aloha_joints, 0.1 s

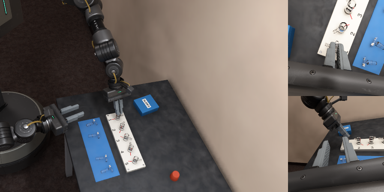R joints 73 51 -100 102 13 9 74, 618 -134 152, 50 86 -9, 87 -50 0, 30. L joints 99 -3 -127 52 -38 16 124, 740 9 67, 37 -27 -89, -58 -81 1, 6. Torso joints 664. Camera 936 -696 1041, -10 65 -75, 90 38 21
[1.720, -0.049, -2.208, 0.912, -0.672, 0.278, 2.156, 0.05, 1.271, 0.887, -1.738, 1.783, 0.220, 0.155, 1.285, 0.27, 0.664]

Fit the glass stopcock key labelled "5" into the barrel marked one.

[1.706, -0.056, -2.212, 0.895, -0.669, 0.280, 2.150, 0.00, 1.270, 0.885, -1.738, 1.779, 0.221, 0.158, 1.286, 0.27, 0.664]
